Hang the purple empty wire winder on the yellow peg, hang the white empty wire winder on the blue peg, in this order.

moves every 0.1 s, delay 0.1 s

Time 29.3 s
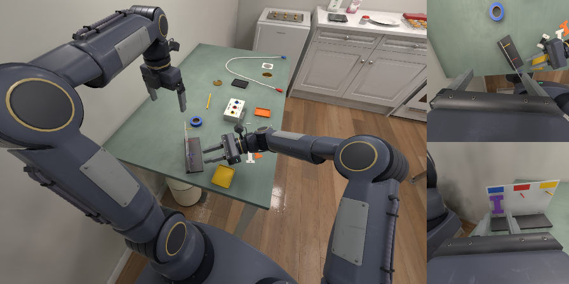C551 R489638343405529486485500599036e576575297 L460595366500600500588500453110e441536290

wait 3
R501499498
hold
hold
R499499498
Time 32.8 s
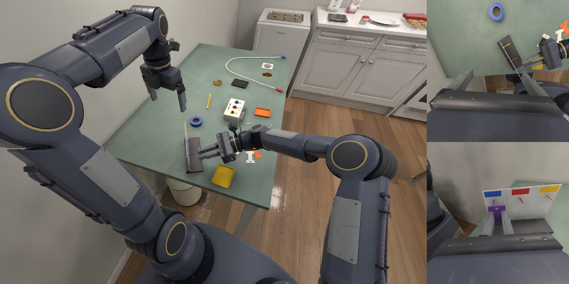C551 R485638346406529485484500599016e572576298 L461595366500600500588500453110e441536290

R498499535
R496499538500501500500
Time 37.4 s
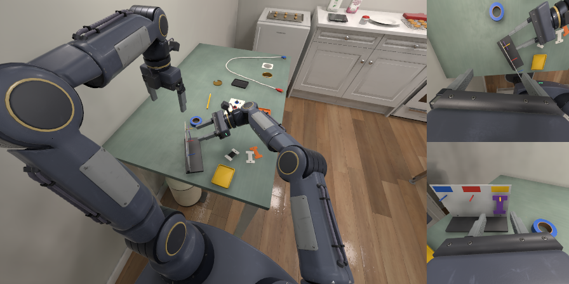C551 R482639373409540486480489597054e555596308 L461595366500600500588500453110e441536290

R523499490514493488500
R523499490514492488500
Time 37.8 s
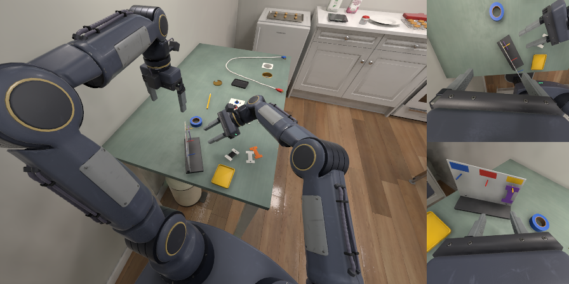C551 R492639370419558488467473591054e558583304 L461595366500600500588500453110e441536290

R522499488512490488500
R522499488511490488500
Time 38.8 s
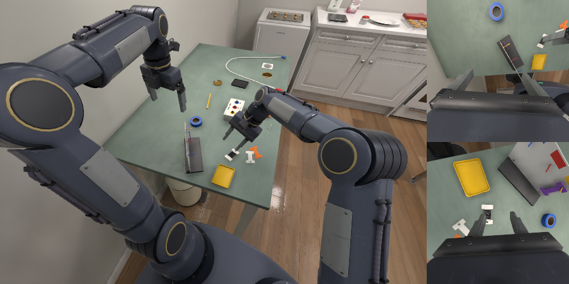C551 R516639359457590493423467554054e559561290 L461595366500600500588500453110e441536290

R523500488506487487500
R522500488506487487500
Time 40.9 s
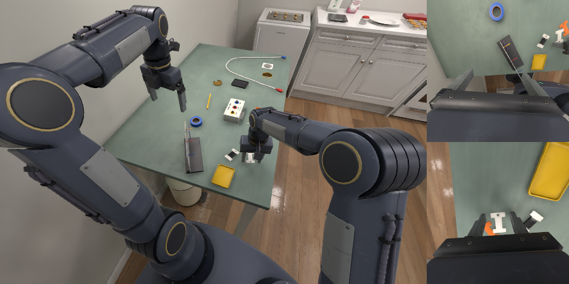C551 R537654349500600500400500507054e553554284 L461595366500600500588500453110e441536290

R500504499
R500502499
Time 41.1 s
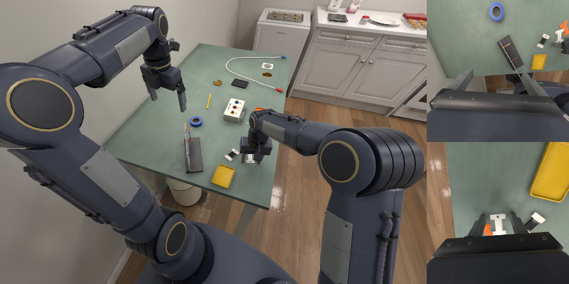C551 R537655349500600499400500507054e554555285 L461595366500600500588500453110e441536290

hold
R500500498500500500491
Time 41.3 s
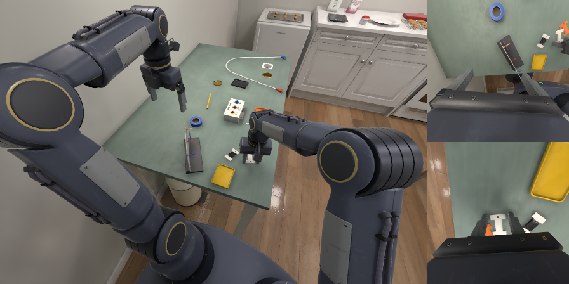C551 R537656349500600500400500507045e553555285 L461595366500600500588500453110e441536290

hold
R500500499500500500491
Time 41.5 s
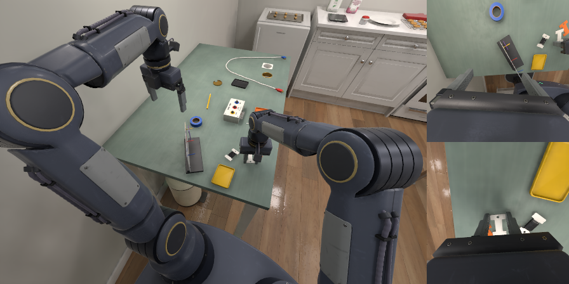C551 R537656349500600500400500507036e553555285 L461595366500600500588500453110e441536290

hold
hold
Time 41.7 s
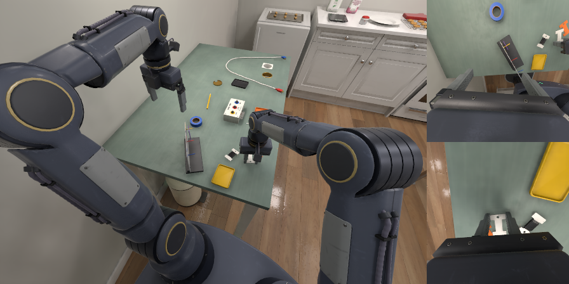C551 R537656349500600500400500507034e553555285 L461595366500600500588500453110e441536290

hold
R500493499500500500491
R500485499
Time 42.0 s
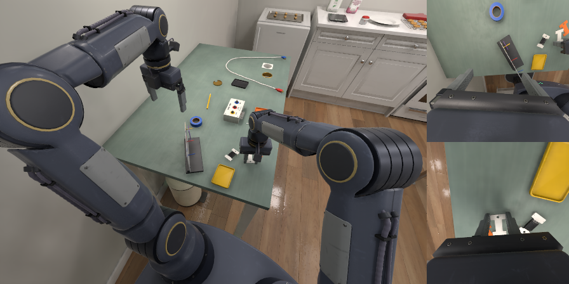C551 R537656349500600499400500507034e553555285 L461595366500600500588500453110e441536290

R500478499
R501476498
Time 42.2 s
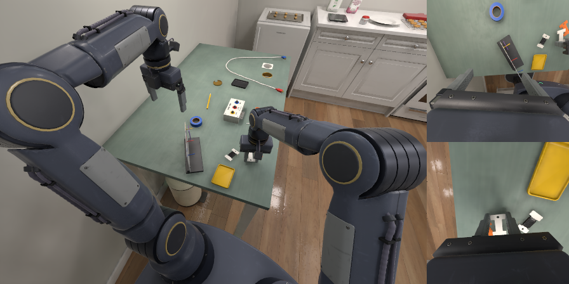C551 R537652349500600499400500507034e553554284 L461595366500600500588500453110e441536290

R501480499
R500488499
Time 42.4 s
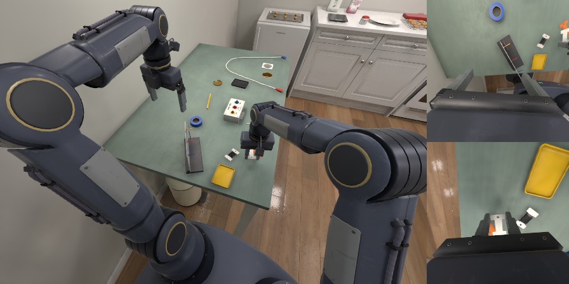C551 R537647349500600500400500507034e554552282 L461595366500600500588500453110e441536290

R500495499
hold
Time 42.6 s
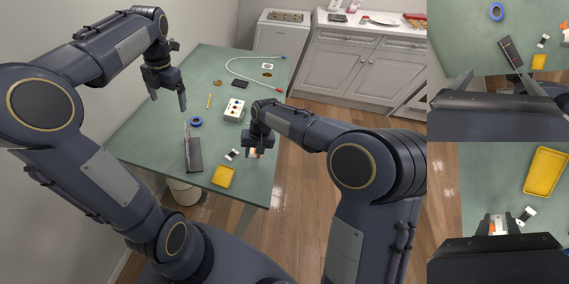C551 R537645349500600499400500507034e554551281 L461595366500600500588500453110e441536290

hold
hold
R500497498500502502500
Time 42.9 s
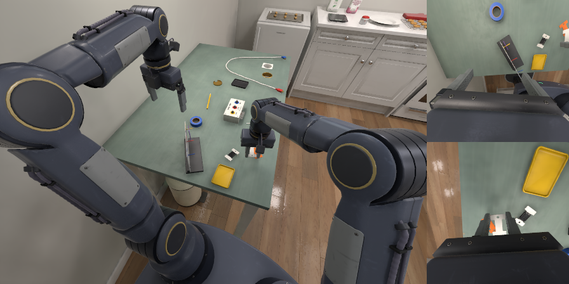C551 R537645349500600499400500507034e554551281 L461595366500600500588500453110e441536290

R498494498500504505500
R494492498499507507500
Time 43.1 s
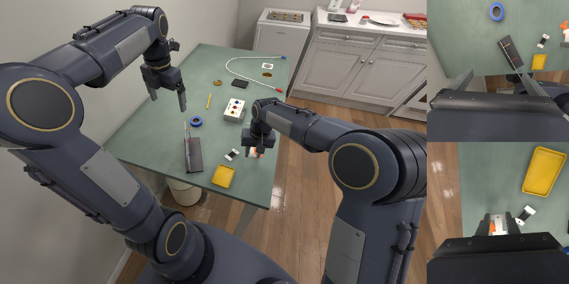C551 R536644348498600499400498509034e554551281 L461595366500600500588500453110e441536290

R491492498498509509500
R487492498497511511500
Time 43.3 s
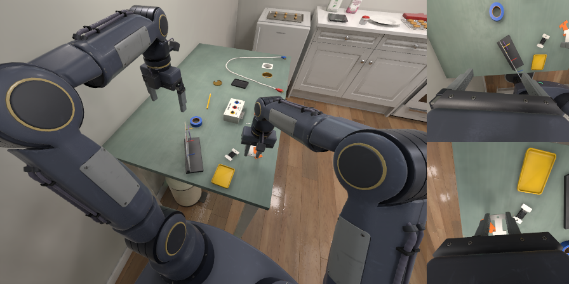C551 R535642348492600499401492515034e556551280 L461595366500600500588500453110e441536290

R486492497496512512500
R484493496496512513500
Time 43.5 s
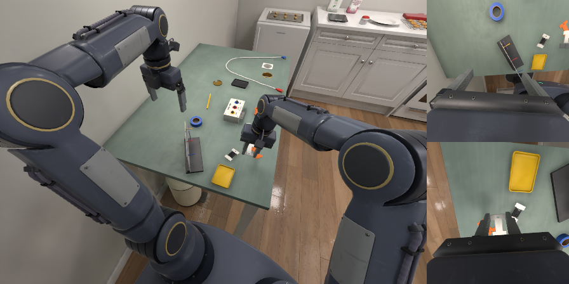C551 R532641348484599497404485524034e558551280 L461595366500600500588500453110e441536290

R483494497495512513500
R483494497494512513500
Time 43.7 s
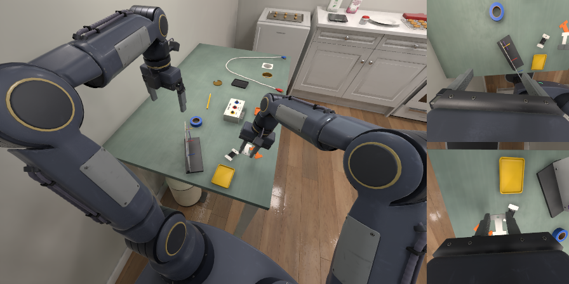C551 R528640347473596496409476533034e560551280 L461595366500600500588500453110e441536290

R483495497494512512500
R483495496493512512500
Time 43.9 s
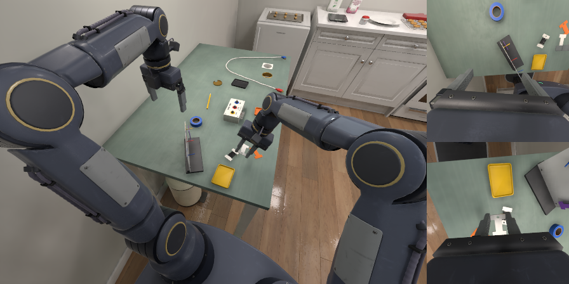C551 R524638347464593494415470543034e562552281 L461595366500600500588500453110e441536290

R482495496492511513500
R483496497492511513500
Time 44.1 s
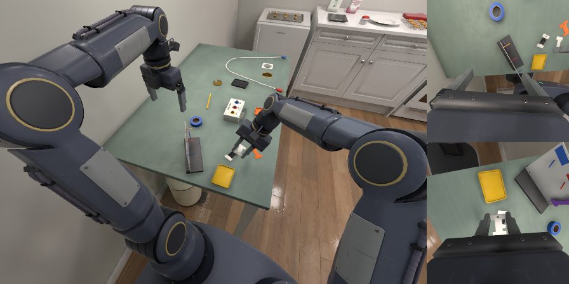C551 R520637347456589492422465552034e563552281 L461595366500600500588500453110e441536290

R483496497492511512500
R483495497491510512500
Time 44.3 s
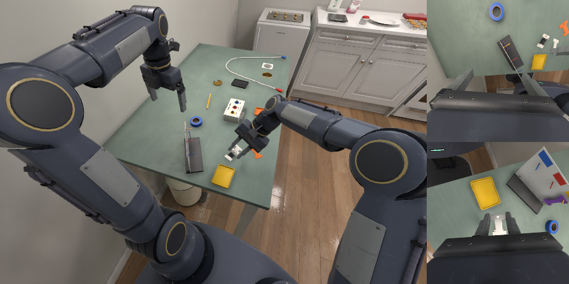C551 R517637346447584491430462561034e565554283 L461595366500600500588500453110e441536290

R483495497491510512500
R483496497490510512500
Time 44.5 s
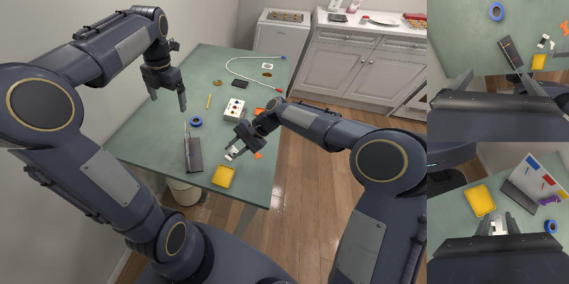C551 R513636346439578489438461568034e566555284 L460595366500600500588500453110e441536290

R483496496490509512500
R483496496489509512500
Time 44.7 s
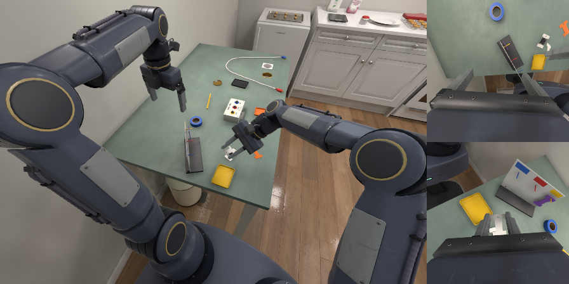C551 R509635345431572488447461575034e568556285 L460595366500600500588500453110e441536290

R483495497488509512500
R484496497488508512500
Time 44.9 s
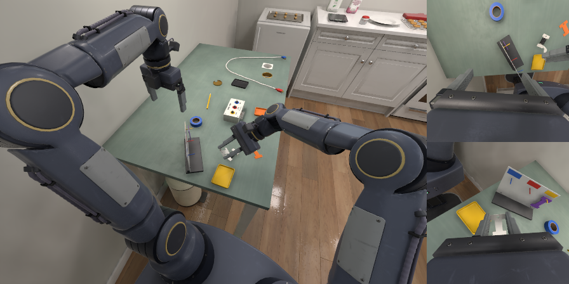C551 R505634345425564488456464582034e569558286 L460595366500600500588500453110e441536290

R484496497488507512500
R485496497488507512500
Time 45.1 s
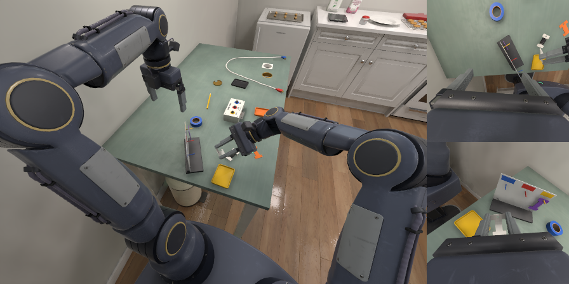C551 R501634344418556486464468588034e571560288 L461595366500600500588500453110e441536290

R484495496488507511500
R484495496487506511500
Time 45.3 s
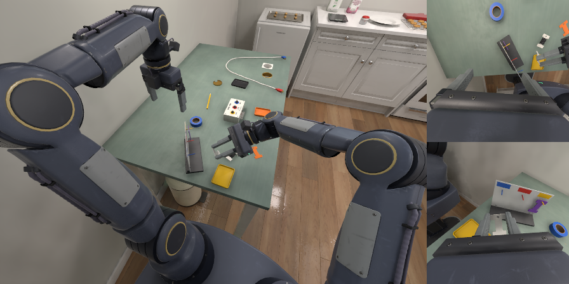C551 R498633344413547486471474592034e572563289 L461595366500600500588500453110e441536290

R485496497487505511500
R485496497487504512500
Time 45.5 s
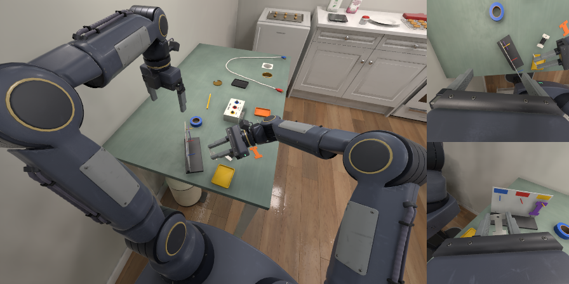C551 R494632343409539485477482596034e573565291 L460595366500600500588500453110e441536290

R486496497487504511500
R488497497488503509500
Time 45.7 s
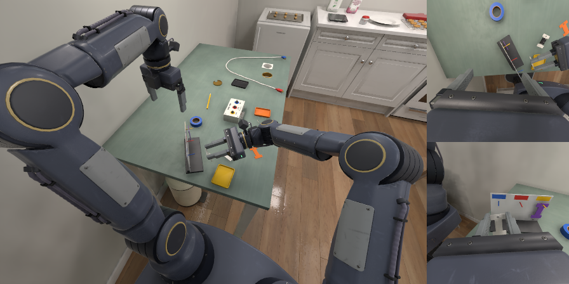C551 R491631343406529485481490598034e574568293 L461595366500600500588500453110e441536290

R489497497490502508500
R490498497
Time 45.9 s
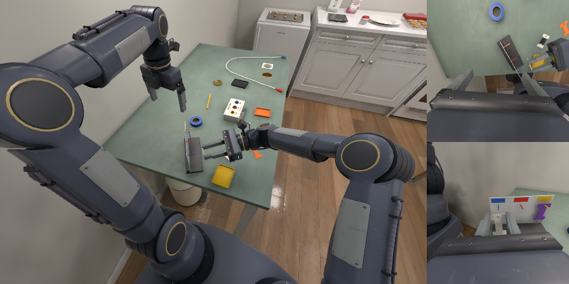C551 R488631343404522484483498599034e574571295 L460595366500600500588500453110e441536290

R491500497
R493500497500500500500
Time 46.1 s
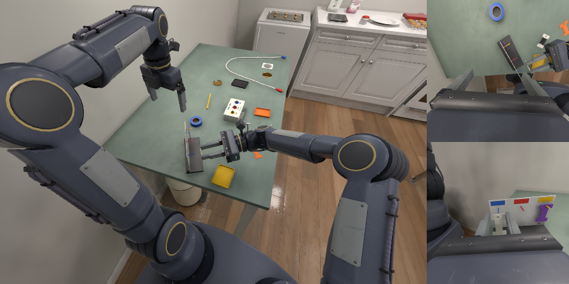C551 R486631342403519484484500599034e574573296 L461595366500600500588500453110e441536290

R496500498
hold
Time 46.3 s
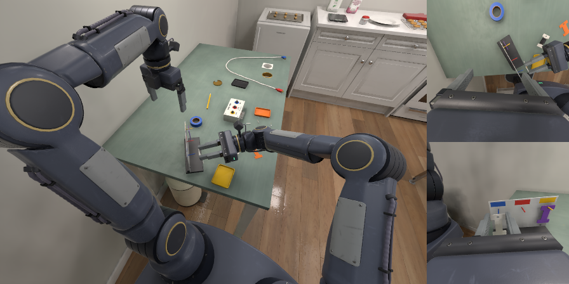C551 R485631342403519484484500599034e573573296 L461595366500600500588500453110e441536290

hold
hold
R497500499
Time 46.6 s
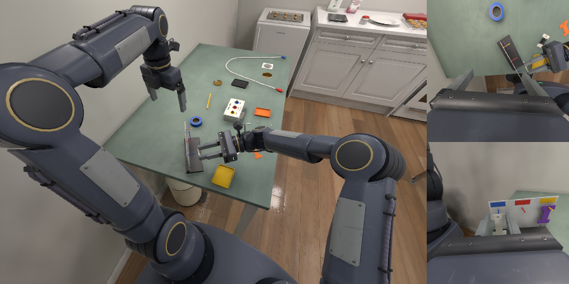C551 R484631342403519484484500599034e573573297 L461595366500600500588500453110e441536290

R494500499
R493500498
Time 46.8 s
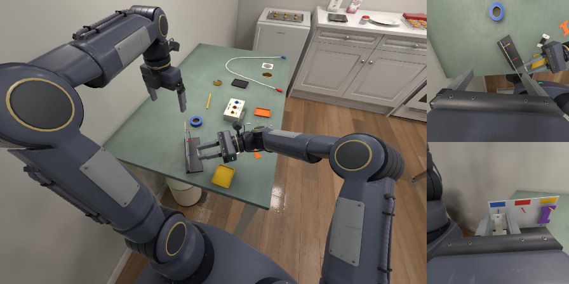C551 R483631342403519484484500599034e573573297 L460595366500600500588500453110e441536290

R494500497
R495500497
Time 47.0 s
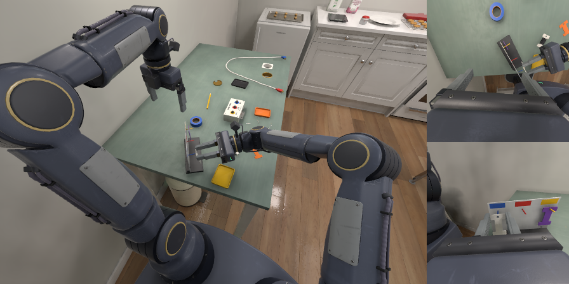C551 R482631342403519484484500599034e572574297 L461595366500600500588500453110e441536290

R496500498
R494501498
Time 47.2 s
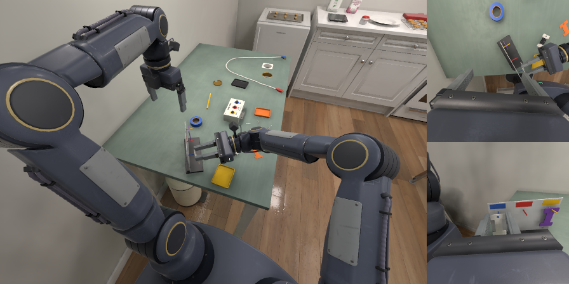C551 R481631342403519484484500599034e571574297 L461595366500600500588500453110e441536290

R493501498
R493500498
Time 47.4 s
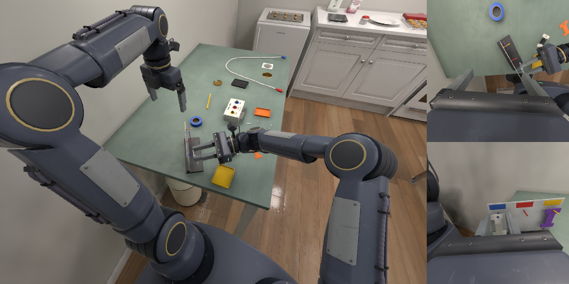C551 R479632341403519484484500599034e571574297 L461595366500600500588500453110e441536290

R494499498
R497499498
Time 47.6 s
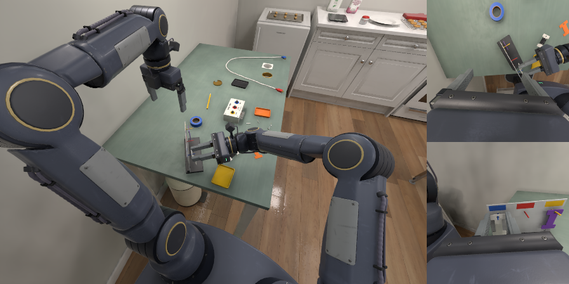C551 R478632341403519484484500599034e570574298 L461595366500600500588500453110e441536290

hold
hold
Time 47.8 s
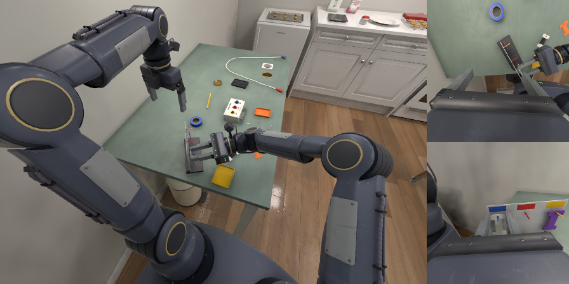C551 R477632341403519484484500599034e569574298 L461595366500600500588500453110e441536290

R501500499500500500520
hold
hold
